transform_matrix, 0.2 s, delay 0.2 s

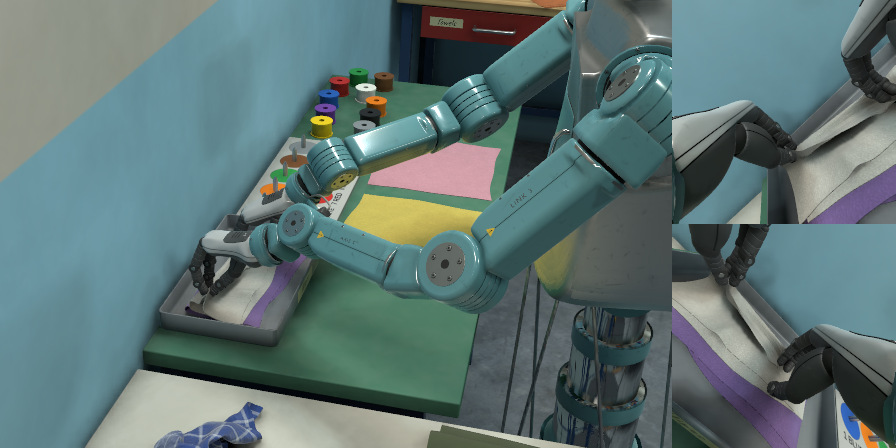R 599 -46 22, 9 0 -100, 100 2 9, 27, tips 15 26 124, 21 69 125, 4 67 125. L 643 103 56, 37 -5 -93, -92 14 -38, 0, tips 13 -38 125, 22 -50 126, 4 -50 126. Base. Camera 229 1361 917, 15 -86 -49, -98 -18 2
right matrix: -0.019 0.996 0.091 0.599 1.000 0.019 -0.001 -0.046 -0.003 0.091 -0.996 0.022; gripper: 0.027; thumb: 0.015 0.026 0.124; index: 0.021 0.069 0.125; middle: 0.004 0.067 0.125
left matrix: -0.152 -0.916 0.372 0.643 -0.988 0.142 -0.054 0.103 -0.003 -0.376 -0.927 0.056; gripper: 0.000; thumb: 0.013 -0.038 0.125; index: 0.022 -0.050 0.126; middle: 0.004 -0.050 0.126
base: 0.000 0.000 0.000

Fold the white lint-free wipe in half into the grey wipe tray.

right matrix: -0.022 0.997 0.072 0.604 1.000 0.022 0.003 -0.046 0.001 0.072 -0.997 0.020; gripper: 0.045; thumb: 0.017 0.015 0.125; index: 0.021 0.077 0.125; middle: 0.004 0.076 0.126
left matrix: -0.152 -0.916 0.372 0.643 -0.988 0.142 -0.055 0.103 -0.003 -0.376 -0.927 0.055; thumb: 0.017 -0.057 0.117; index: 0.020 -0.037 0.120; middle: 0.004 -0.043 0.122
